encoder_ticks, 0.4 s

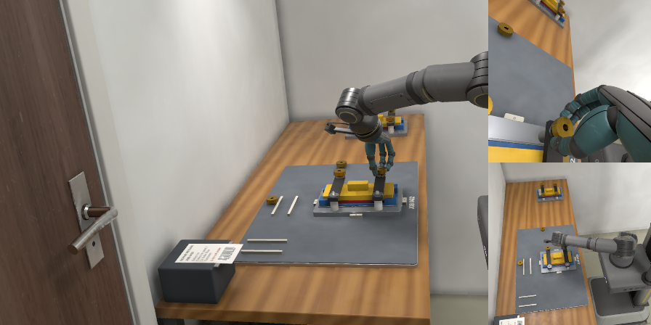R joints 113 -46 96 107 10 76 98, 397 -74 836, 0 0 -100, -50 -87 0, 26, tips 13 19 104, 21 58 106, 4 59 105. Torso joints 389. Base. Camera 285 1287 1338, 30 -90 -31, -95 -27 -14
3337,1520,3143,3265,2162,2915,3167,26,13,19,104,21,58,106,4,59,105,389,0,0,2048

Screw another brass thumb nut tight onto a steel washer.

2955,1723,2882,3538,1963,2486,2799,35,13,15,105,20,64,106,6,63,105,389,0,0,2048
